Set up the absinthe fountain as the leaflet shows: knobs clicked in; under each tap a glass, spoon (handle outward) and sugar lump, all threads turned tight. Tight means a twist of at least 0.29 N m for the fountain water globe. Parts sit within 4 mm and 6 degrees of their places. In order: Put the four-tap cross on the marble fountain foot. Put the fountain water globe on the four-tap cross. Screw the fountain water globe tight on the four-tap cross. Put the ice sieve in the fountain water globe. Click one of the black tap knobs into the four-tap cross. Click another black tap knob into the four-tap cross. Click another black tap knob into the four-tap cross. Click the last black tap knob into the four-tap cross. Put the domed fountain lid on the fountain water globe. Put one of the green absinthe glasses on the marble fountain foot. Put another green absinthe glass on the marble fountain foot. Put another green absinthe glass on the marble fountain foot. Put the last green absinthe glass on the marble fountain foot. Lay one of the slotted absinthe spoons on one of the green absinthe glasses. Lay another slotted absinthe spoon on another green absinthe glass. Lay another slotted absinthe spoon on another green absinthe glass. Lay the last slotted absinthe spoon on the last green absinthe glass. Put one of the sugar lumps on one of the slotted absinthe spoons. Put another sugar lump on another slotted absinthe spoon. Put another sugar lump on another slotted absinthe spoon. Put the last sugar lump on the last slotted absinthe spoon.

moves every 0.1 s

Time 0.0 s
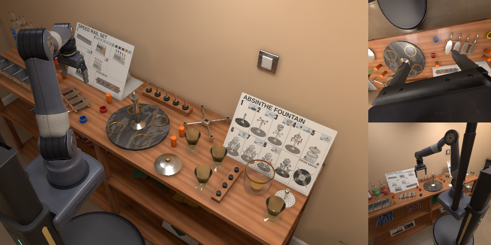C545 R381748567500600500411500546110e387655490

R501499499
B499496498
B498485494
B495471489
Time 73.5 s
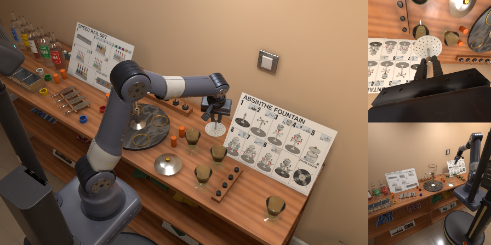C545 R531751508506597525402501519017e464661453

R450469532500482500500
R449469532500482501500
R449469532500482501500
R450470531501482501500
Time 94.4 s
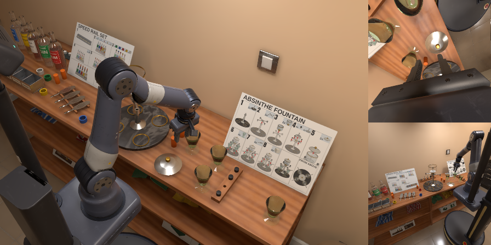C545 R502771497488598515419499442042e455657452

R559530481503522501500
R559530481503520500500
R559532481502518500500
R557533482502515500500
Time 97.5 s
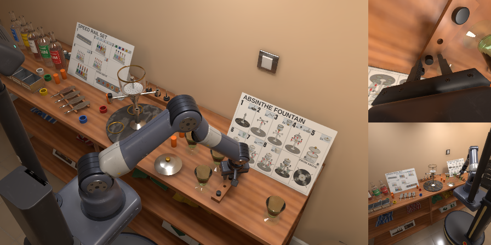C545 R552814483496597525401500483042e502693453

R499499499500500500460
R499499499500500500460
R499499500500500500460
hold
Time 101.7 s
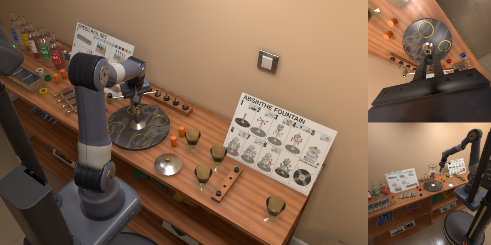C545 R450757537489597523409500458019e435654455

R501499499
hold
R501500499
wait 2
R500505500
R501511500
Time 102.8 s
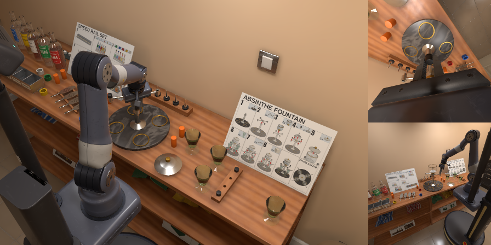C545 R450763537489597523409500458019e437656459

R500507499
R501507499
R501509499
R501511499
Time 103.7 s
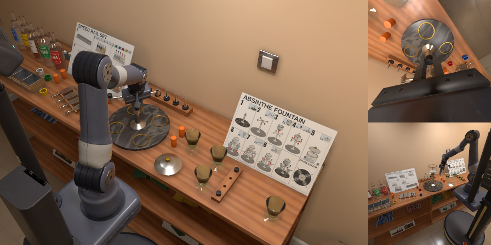C545 R450765537489597524409500458019e437656460

R501498499
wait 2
R501498499500500499523
R501499499
hold
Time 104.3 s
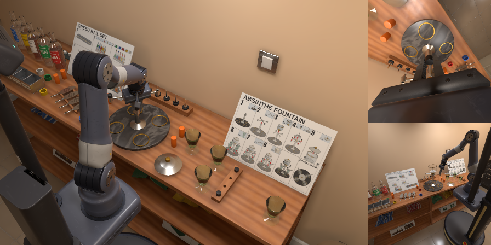C545 R450765537489597523409500458019e437656460

hold
hold
R500500499500500500500
hold
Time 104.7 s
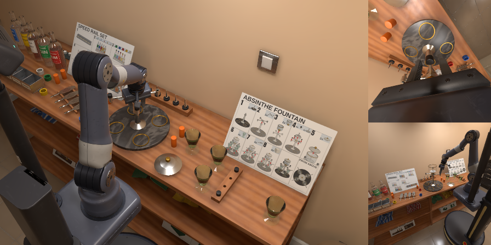C545 R450764537489597523409500458042e437656460

hold
hold
R500491499
R501482498
R505477497500503500500
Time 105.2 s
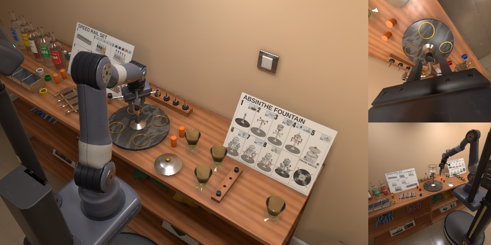C545 R450761537489597523409500458042e436655458

R511477496499507500500
R523482493498514499500
R535489488498520499500
R546497484497526500500
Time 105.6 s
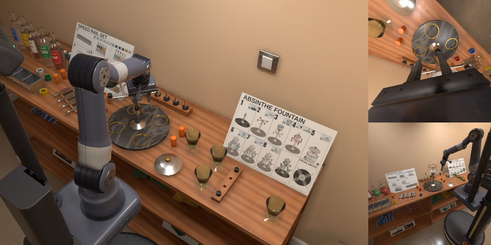C545 R460753534495597523403500476042e436654453

R555503480496530500500
R560506478496533500500
R561507477496534500500
R561508477496533500500
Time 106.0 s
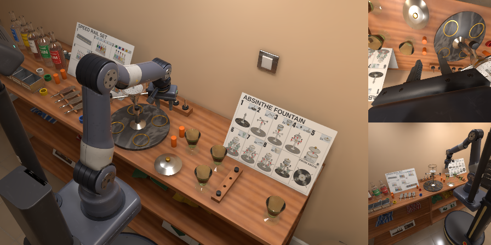C545 R485755525504598517403499525042e443655454

R560509477496533501500
R559508478496533502500
R560508477496534502500
R559511477497533502500
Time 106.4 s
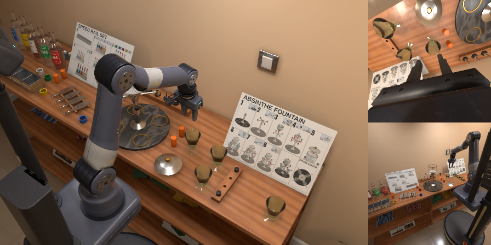C545 R511759516507599508427499568042e455659459

R556515477497531502500
R551523477498529502500
R546530478499526502500
R541538479499522502500
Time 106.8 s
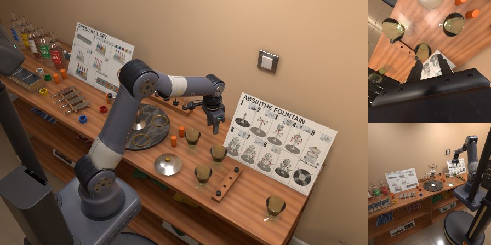C545 R534768506505600502463499593042e471668462

R538544479499520502500
R536547480499519502500
R534546480500518501500
R530541482500516501500
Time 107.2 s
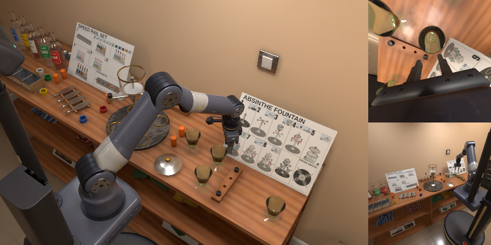C545 R550788498501600500492500600042e488681464

R525535485500514501500
R518525490500510501500
R511516493500506500500
R505507496
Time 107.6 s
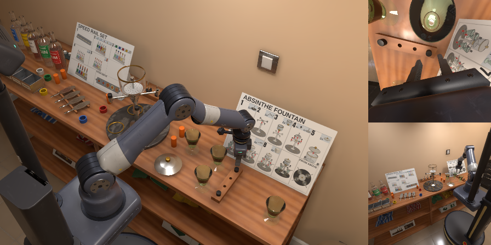C545 R559800493500600500508500600042e497692464

hold
hold
hold
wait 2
R499499500
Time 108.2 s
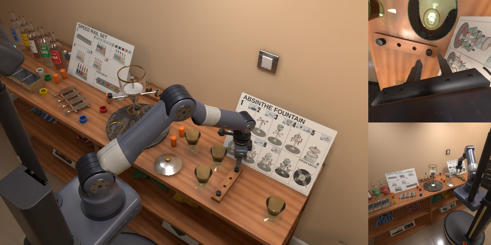C545 R559800493500600500509500600042e497692464

R498499500
hold
hold
hold
R499507499
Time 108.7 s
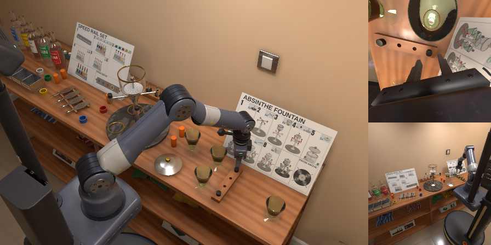C545 R559800493500600500509500600042e497692464

R499516499
R500522499
R500523498
R499520499
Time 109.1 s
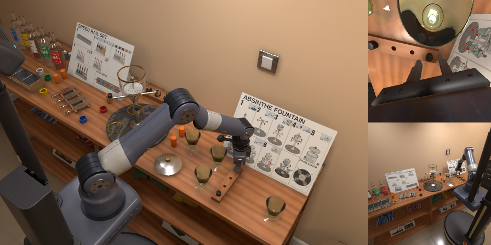C545 R559810492500600500509500600042e500697465

R499516499
R499511500
R499507499
hold
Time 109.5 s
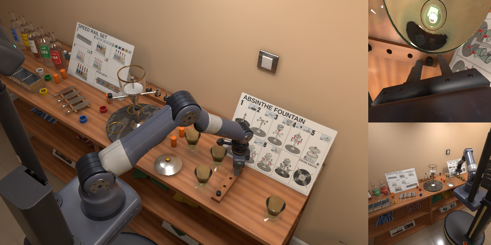C545 R559815492500600500509500600042e502700466

hold
R499499500501501500460
R499500500501501500460
R500499499500500500464
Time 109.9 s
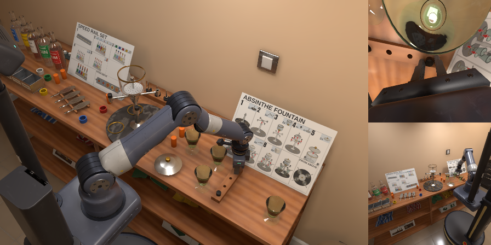C545 R559815492500600500509500600022e502700465

hold
hold
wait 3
R499492500
R499483500
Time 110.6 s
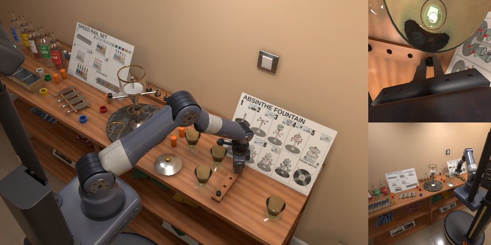C545 R559814492500600500509500600019e501699465

R497474501
R495469503
R491463507500499500500
R486459511
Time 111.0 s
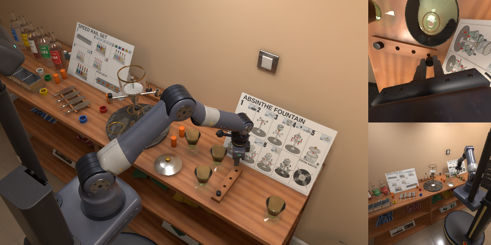C545 R557801494500600500509500600019e496691464

R480455518500498500500
R476454525500496500500
R473456529500495500500
R472460530500495500500
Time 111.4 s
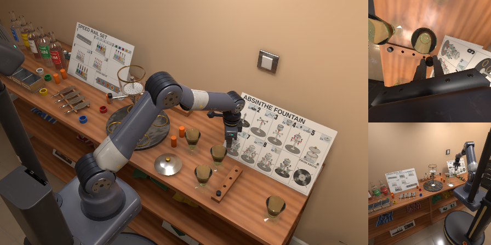C545 R547781505501600500503500600019e485680466

R473467527500495501500
R476473523500496501500
R482481517500497500500
R488488510500498500500
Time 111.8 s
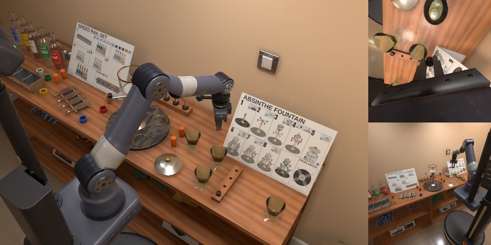C545 R537770515500600500497500600019e476674468

R494494505
hold
R500499499
hold
hold
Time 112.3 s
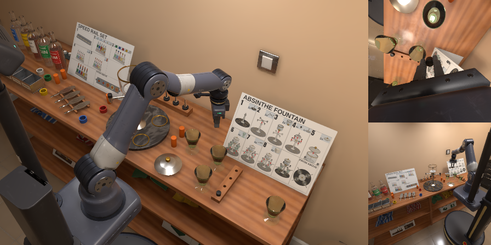C545 R535768516500600500496500600019e475673469

hold
hold
R500500498
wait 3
B500503500
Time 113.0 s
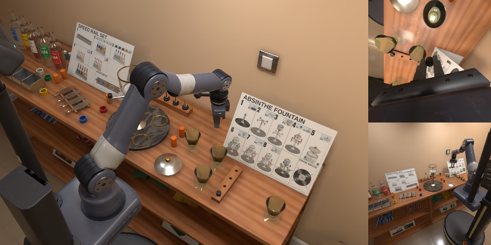C545 R535768516500600500496500600019e475673469

B500514500
B501528500
B501541500
B501550499
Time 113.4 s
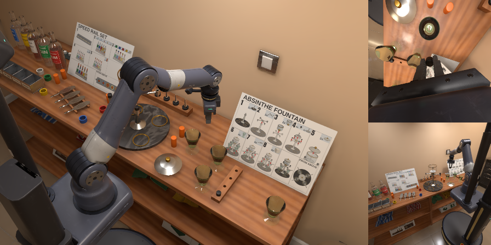C545 R525768524500600500496500600019e467673475

B502558499
B502560500
B501558500
B501552499
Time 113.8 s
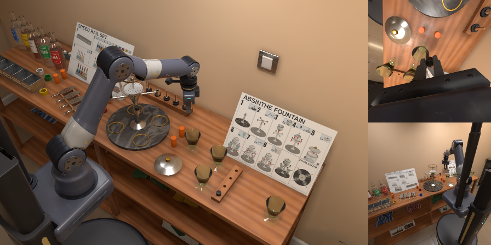C545 R504768539500600500497500600019e446673490

B501541500
B501529500
B501516500
hold
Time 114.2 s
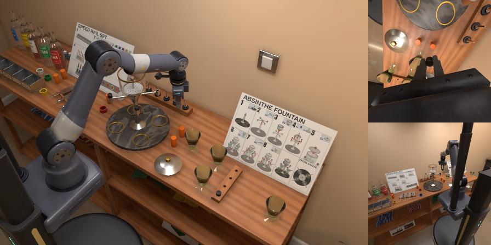C545 R495768546500600500497500600019e436673498

hold
hold
hold
R499499500
